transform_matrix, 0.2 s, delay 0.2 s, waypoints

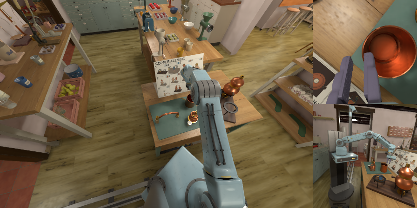R 570 398 900, 19 -47 -86, -93 -37 -1, 18. Camera -12 234 1548, 37 38 -84, 72 -70 0
matrix: 0.317 -0.929 0.190 0.570 -0.804 -0.370 -0.466 0.398 0.503 -0.005 -0.864 0.900; gripper: 0.018

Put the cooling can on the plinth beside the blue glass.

matrix: 0.318 -0.929 0.188 0.572 -0.806 -0.369 -0.462 0.398 0.499 -0.005 -0.867 0.876
